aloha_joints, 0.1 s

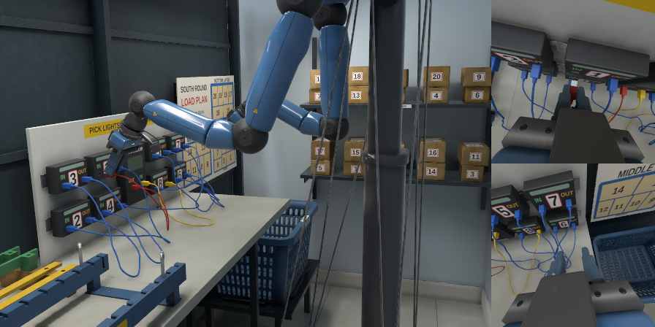R joints 18 -9 124 13 -72 -17, 504 -304 248, 71 0 -71, -1 -100 0, 34. L joints 3 16 96 2 -80 -3, 639 235 225, 52 -1 -85, -1 -100 0, 15. Torso joints 826. Base. Camera -189 1410 495, 33 -93 -19, -94 -33 -3
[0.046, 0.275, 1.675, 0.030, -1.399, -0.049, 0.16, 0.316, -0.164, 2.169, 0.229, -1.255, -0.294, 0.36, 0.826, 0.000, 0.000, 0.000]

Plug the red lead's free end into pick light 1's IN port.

[0.047, 0.306, 1.636, 0.029, -1.395, -0.051, 0.00, 0.316, -0.165, 2.170, 0.229, -1.255, -0.295, 0.36, 0.826, 0.000, 0.000, 0.000]
